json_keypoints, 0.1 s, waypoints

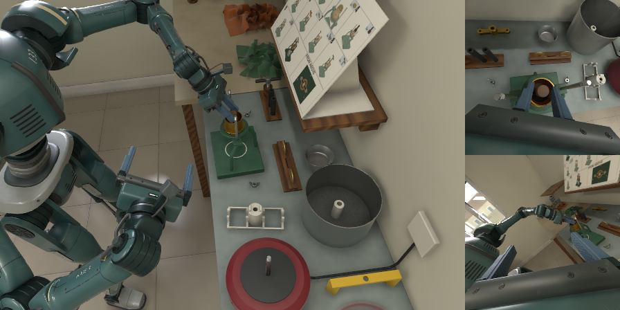R 454 -146 404, -8 98 -16, 90 0 -43, 110. L 552 202 200, 57 -4 -82, -8 -100 0, 33. Base. Camera 679 -549 965, -11 61 -79, 99 11 -6
{"right": {"points": [464.0, -264.0, 423.3, 395.4, -146.2, 431.4, 513.1, -145.7, 376.1]}, "left": {"points": [483.7, 206.9, 298.5, 549.9, 175.0, 199.9, 554.2, 228.3, 200.1]}, "base": [0.0, 0.0, 0.000]}

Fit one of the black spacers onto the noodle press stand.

{"right": {"points": [464.2, -264.0, 422.9, 395.6, -146.3, 431.0, 513.3, -145.7, 375.7]}, "left": {"points": [469.0, 209.3, 328.1, 535.1, 175.9, 229.9, 539.8, 229.7, 229.6]}, "base": [0.2, -0.1, 0.000]}
